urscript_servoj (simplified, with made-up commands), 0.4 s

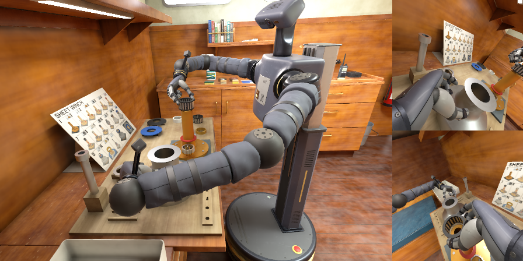R joints 96 41 -89 108 117 -35 42, 463 47 263, -45 65 -61, 83 56 -1, 41, tips 15 8 124, 15 83 125, 7 45 63, -10 42 56, -22 41 51. L joints 73 51 -75 40 150 -90 -25, 580 343 143, -46 -75 -47, -86 52 1, 44, tips 15 -6 125, 15 -87 126, 6 -43 74, -10 -40 66, -21 -40 59. Torso joints 642. Base. Camera 454 867 510, -4 -90 -43, -100 6 -4
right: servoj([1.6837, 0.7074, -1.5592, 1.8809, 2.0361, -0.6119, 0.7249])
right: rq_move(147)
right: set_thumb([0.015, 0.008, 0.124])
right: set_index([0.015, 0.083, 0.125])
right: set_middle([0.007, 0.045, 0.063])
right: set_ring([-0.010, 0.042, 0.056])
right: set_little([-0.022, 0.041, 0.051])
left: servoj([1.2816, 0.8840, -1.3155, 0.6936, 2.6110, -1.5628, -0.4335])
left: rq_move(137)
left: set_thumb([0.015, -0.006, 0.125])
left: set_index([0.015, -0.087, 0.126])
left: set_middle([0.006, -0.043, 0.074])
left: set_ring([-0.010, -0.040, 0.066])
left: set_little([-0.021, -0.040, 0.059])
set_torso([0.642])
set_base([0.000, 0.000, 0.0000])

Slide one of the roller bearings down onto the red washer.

right: servoj([1.6665, 0.7114, -1.5627, 1.8837, 2.0318, -0.6065, 0.7182])
right: rq_move(187)
right: set_thumb([0.017, 0.021, 0.124])
right: set_index([0.015, 0.070, 0.124])
right: set_ring([-0.010, 0.043, 0.056])
right: set_little([-0.021, 0.041, 0.051])
left: servoj([1.2814, 0.8846, -1.3154, 0.6946, 2.6112, -1.5625, -0.4334])
left: rq_move(138)
left: set_thumb([0.015, -0.005, 0.125])
set_base([0.000, 0.000, -0.0002])
